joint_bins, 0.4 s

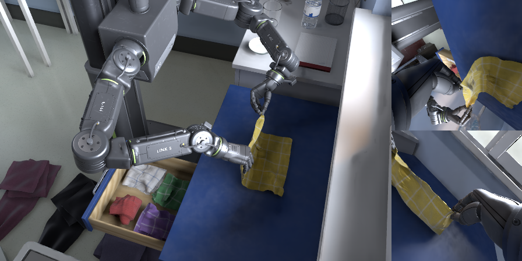R joints 55 84 -66 123 52 -36 42, 502 -301 226, 25 12 -96, 94 23 27, 0, tips 14 38 104, 20 44 106, 3 39 104, -11 39 102, -24 40 92. L joints 73 23 -80 79 -54 67 6, 503 -76 226, 21 -91 -36, 89 2 46, 0, tips 11 -35 105, 17 -40 105, 2 -38 106, -10 -38 102, -23 -40 91. Torso joints 566. Base. Camera 606 -992 1217, -23 60 -77, 95 32 -3

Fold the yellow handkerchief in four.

102 145 114 149 54 144 187 0 128 128 128 128 128 128 128 128 128 128 128 128 128 128 128 128 131 107 154 109 119 129 0 128 128 128 128 128 128 128 128 128 128 128 128 128 128 128 129 128 128 128
